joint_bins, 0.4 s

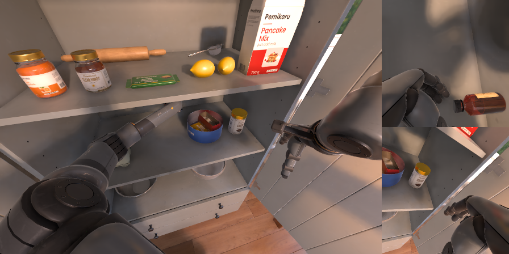R joints 78 66 -50 124 -110 93 -109, 461 -71 239, 0 0 -100, 100 0 0, 96, tips 17 -13 122, 29 106 123, 6 107 125, -18 107 121. L joints 36 51 -26 69 2 -57 12, 716 556 117, 8 75 -66, -99 1 -12, 54, tips 17 -12 123, 27 -82 125, 6 -82 125, -16 -82 121. Torso joints 648. Camera 124 42 550, 66 37 -65, 49 -87 0

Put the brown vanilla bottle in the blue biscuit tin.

128 128 128 128 128 128 128 255 128 128 128 128 128 128 128 128 128 128 128 128 130 122 125 124 122 129 133 144 128 128 128 128 128 128 128 128 128 128 128 128 128
